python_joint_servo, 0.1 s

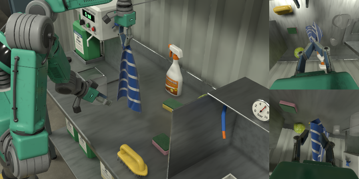R joints 169 -8 47 136 -102 -36 137, 400 -57 208, 75 1 -67, -2 100 0, 35. L joints 141 -13 39 40 -15 -101 47, 531 2 412, 0 0 -100, -19 98 0, 3. Torso joints 278. Base. Camera -67 -1011 950, 45 71 -55, 84 -54 0
right.servo_j([2.950, -0.142, 0.821, 2.372, -1.774, -0.622, 2.389])
right.gripper.move(0.035)
left.servo_j([2.464, -0.231, 0.689, 0.704, -0.268, -1.758, 0.815])
left.gripper.move(0.003)
torso.move(0.278)
base.move(0.000, 0.000, 0.000)

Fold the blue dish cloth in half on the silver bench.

right.servo_j([2.950, -0.141, 0.821, 2.373, -1.775, -0.622, 2.391])
left.gripper.move(0.000)
